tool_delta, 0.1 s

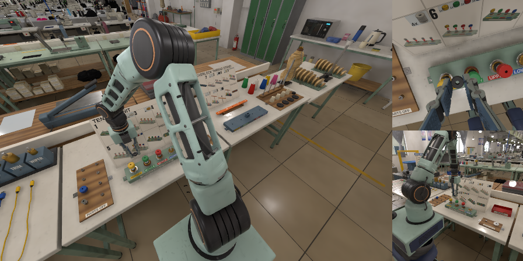R -314 578 412, -2 100 1, 83 1 55, 24. Base. Camera 725, 0 71 70, 100 0 0

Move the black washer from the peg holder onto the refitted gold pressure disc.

R495556500499499500498 B500500500
